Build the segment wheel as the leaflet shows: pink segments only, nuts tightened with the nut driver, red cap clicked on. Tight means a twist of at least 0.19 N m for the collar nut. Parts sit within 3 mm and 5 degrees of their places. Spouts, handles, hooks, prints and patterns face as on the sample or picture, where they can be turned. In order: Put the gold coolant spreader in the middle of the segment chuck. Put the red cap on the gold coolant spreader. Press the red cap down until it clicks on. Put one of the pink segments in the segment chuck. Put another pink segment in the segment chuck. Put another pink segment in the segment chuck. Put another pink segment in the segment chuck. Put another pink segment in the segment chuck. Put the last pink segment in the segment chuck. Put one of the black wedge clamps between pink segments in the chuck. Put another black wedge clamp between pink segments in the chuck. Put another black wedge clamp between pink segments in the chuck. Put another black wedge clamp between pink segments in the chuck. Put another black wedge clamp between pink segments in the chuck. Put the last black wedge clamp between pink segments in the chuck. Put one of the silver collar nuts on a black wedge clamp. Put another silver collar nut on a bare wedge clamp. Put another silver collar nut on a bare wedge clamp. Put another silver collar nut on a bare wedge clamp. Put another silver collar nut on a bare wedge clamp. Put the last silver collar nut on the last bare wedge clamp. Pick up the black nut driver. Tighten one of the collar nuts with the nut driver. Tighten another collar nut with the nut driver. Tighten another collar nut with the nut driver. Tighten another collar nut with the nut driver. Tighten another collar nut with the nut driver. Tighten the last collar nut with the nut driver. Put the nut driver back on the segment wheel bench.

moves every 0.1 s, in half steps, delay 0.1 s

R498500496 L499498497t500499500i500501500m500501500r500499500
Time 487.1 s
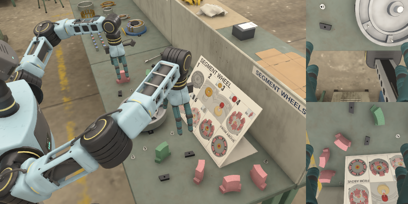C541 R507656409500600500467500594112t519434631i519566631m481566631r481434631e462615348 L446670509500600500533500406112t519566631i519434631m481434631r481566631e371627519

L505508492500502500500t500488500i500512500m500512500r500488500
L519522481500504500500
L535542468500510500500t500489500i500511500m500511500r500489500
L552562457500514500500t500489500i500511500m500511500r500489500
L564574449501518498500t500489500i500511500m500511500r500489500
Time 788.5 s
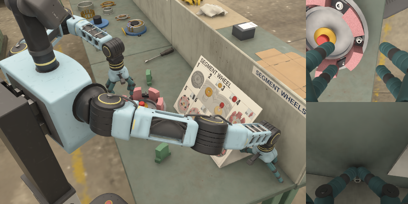C541 R593729411518597514441500581112t519408615i519591616m481506631r481494631e524637370 L450681477500600500406500465058t519537631i519463631m481463631r481537631e389615524

Rm500500499r500500499
Rm500501500r500499500
Rm500501500r500498500
Rm500509500r500492500
Rm500508500
Rm500508500r500492500
Rm500507500r500492500
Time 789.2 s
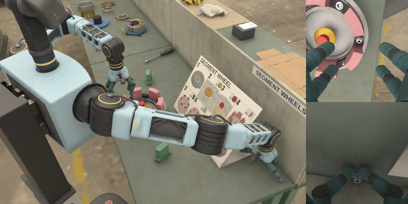C541 R593729411518597514441499581112t519408615i519591616m481513631r481488631e524637370 L450681477500600500406500465058t519537631i519463631m481463631r481537631e389615524

hold
hold
hold
hold
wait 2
R497484499
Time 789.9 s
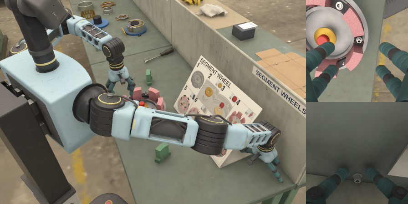C541 R593729411518597514441499581112t519408615i519591616m481519631r481480631e524637370 L450681477500600500406500465058t519537631i519463631m481463631r481537631e389615524

R497468499
R497454499
R496446498
R494444499
R497448499
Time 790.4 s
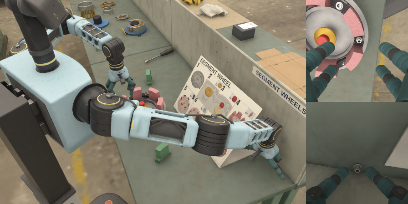C541 R593722411518597514441500581112t519408615i519591616m481519631r481480631e525633367 L450681477500600500406500465058t519537631i519463631m481463631r481537631e389615524

R497462499
hold
hold
hold
hold
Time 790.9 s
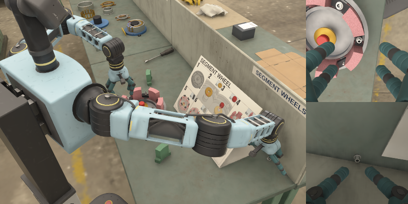C541 R593717411518597514441500581112t519408615i519591616m481519631r481480631e525630364 L450681477500600500406500465058t519537631i519463631m481463631r481537631e389615524

R499498503501506502500
R503500508503512501500
R508502512506516501500
R509504513506518501500
R510504515506518501500
R510502515506518501500
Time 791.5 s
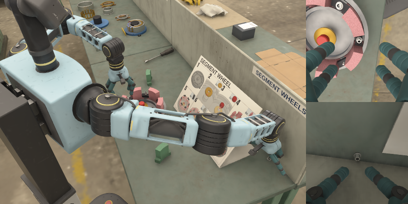C541 R594717412518597514447497585112t519408615i519591616m481519631r481480631e525631366 L450681477500600500406500465058t519537631i519463631m481463631r481537631e389615524

R510502515506518501500
R509504513506516501500
R506510508504512499500
R503516505
R498522501
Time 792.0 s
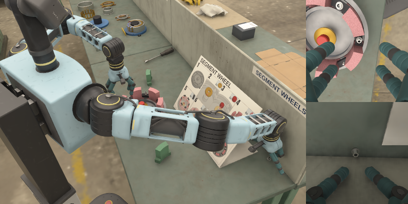C541 R596718415519597516457494590112t519408615i519591616m481519631r481480631e525633371 L450681477500600500406500465058t519537631i519463631m481463631r481537631e389615524

R497528499
R496530501
R497530499
R497528499
R496526498500500500500
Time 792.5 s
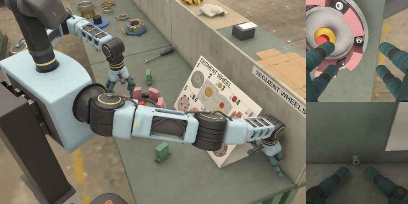C541 R597724415519597516458493591112t519408615i519591616m481519631r481480631e525637374 L450681477500600500406500465058t519537631i519463631m481463631r481537631e389615524

R496520501
R497514499
hold
hold
hold
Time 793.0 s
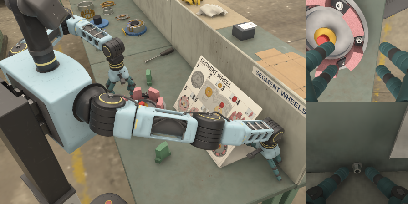C541 R597728415519597516458493591112t519408615i519591616m481519631r481480631e524640377 L450681477500600500406500465058t519537631i519463631m481463631r481537631e389615524

hold
R494498499i500499501
R493500497
hold
R494498499
hold
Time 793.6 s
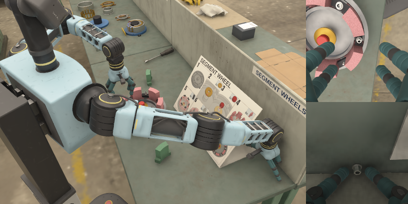C541 R597729415519597516458493591112t519408615i519590617m481519631r481480631e524640377 L450681477500600500406500465058t519537631i519463631m481463631r481537631e389615524

Rr500501500
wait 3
Rm500498500r500502500
hold
hold
Rm500498500r500502500
hold
hold
Rm500498500r500502500
hold
hold
Rm500498500r500502500
hold
hold
Rm500498500r500502500
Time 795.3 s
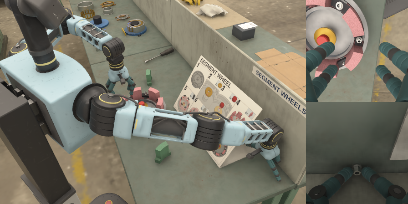C541 R597729415519597516458493591112t519408615i519590617m481514631r481486631e524640377 L450681477500600500406500465058t519537631i519463631m481463631r481537631e389615524

hold
hold
hold
hold
hold
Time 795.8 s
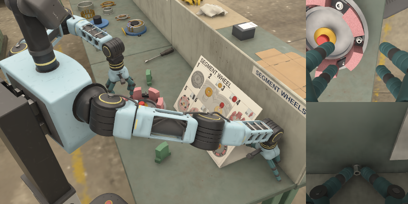C541 R597729415519597516458493591112t519408615i519590617m481513631r481487631e524640377 L450681477500600500406500465058t519537631i519463631m481463631r481537631e389615524

Rm500498500r500502500
hold
hold
Rm500498500r500502500
hold
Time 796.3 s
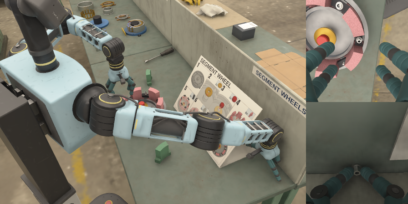C541 R597729415519597516458493591112t519408615i519590617m481513631r481488631e524640377 L450681477500600500406500465058t519537631i519463631m481463631r481537631e389615524

hold
Rm500498500r500502500
hold
hold
R492478491500498500500m500497500r500503500
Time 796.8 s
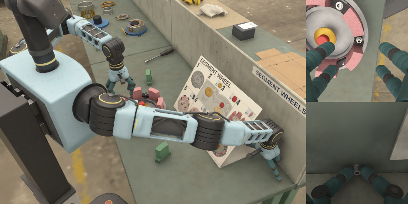C541 R597729415519597516458493591112t519408615i519590617m481512632r481488632e524640377 L450681477500600500406500465058t519537631i519463631m481463631r481537631e389615524

R485460479500494500500
R469454448500482500500m500496499r500504499e502448414
R452462419500472500500m500494498r500505498
R442480401500466500500r500506498
R441498400501466502500m500494498
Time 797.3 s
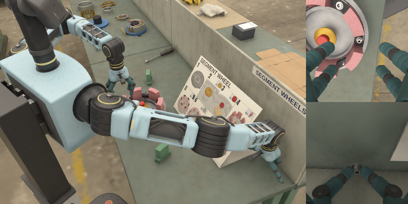C541 R592723407518597518450494586112t519408615i519590617m481512632r481489632e524633366 L450681477500600500406500465058t519537631i519463631m481463631r481537631e389615524

R452514419501472502500
R465526442501478502500
R479524466
hold
hold
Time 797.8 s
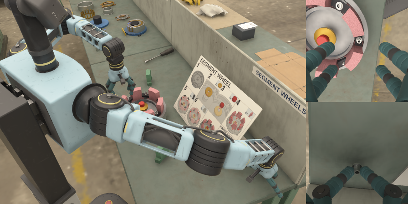C541 R585726394514597521437493577112t519408615i519590617m481511632r481489632e521631351 L450681477500600500406500465058t519537631i519463631m481463631r481537631e389615524

hold
hold
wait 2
R497502502
R496506501
R497510499
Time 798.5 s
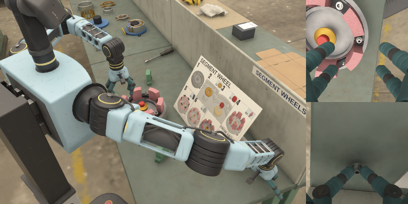C541 R585727393514597521436493577112t519408615i519590617m481511632r481489632e520631351 L450681477500600500406500465058t519537631i519463631m481463631r481537631e389615524

R497510499
R497512499
hold
hold
R497498499m500498499r500503499
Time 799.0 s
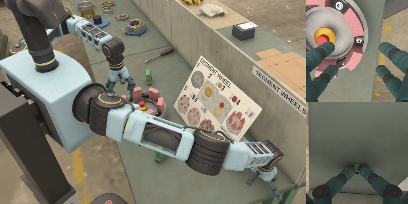C541 R585729393514597521436493577112t519408615i519590617m481511632r481489632e521632352 L450681477500600500406500465058t519537631i519463631m481463631r481537631e389615524

hold
hold
hold
hold
hold
R497498502m500502500r500498500
